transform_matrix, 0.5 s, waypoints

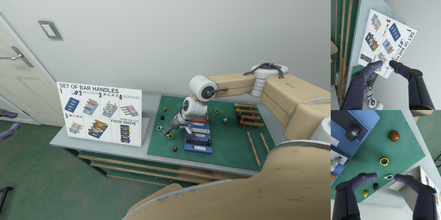R 367 -204 878, 27 20 -94, -15 97 17, 35, tips 0 -26 131, 0 26 131. L 463 273 1130, 55 -51 -67, 77 0 64, 14, tips 0 16 146, 0 -15 147. Base. Head -26 49. Camera 89 -33 1411, 59 -29 -75, -44 -90 0
right matrix: -0.951 -0.148 0.272 0.367 -0.094 0.975 0.203 -0.204 -0.295 0.168 -0.941 0.878; gripper: 0.035; thumb: 0.000 -0.026 0.131; index: 0.000 0.026 0.131
left matrix: 0.322 0.772 0.548 0.463 0.863 -0.002 -0.505 0.273 -0.389 0.636 -0.667 1.130; gripper: 0.014; thumb: 0.000 0.016 0.146; index: 0.000 -0.015 0.147
base: 0.000 0.000 0.000
head: -0.452 0.850

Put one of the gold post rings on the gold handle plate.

right matrix: -0.868 -0.454 0.201 0.368 -0.444 0.891 0.097 -0.198 -0.223 -0.005 -0.975 0.820
left matrix: 0.323 0.772 0.547 0.462 0.863 -0.002 -0.506 0.273 -0.390 0.635 -0.667 1.130
